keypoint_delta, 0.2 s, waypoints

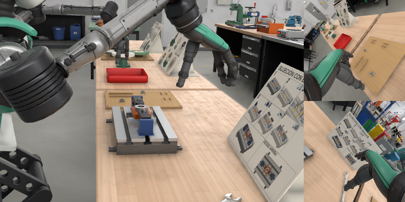R 124 179 814, -1 100 1, 92 0 40, 96, tips 15 -12 123, 21 106 124, 4 106 125, -13 107 122, -28 104 102. L -113 254 1515, 1 100 -1, -27 -1 -96, 71, tips 15 12 123, 15 -104 124, 6 -44 74, -10 -41 66, -21 -39 59. Base. Camera 437, 1 27 96, 100 -4 0

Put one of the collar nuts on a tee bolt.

R499500501501500499501499498 L499503500502500506499500495t501494502i500504500m500500500r500500499l500500499 B500500500
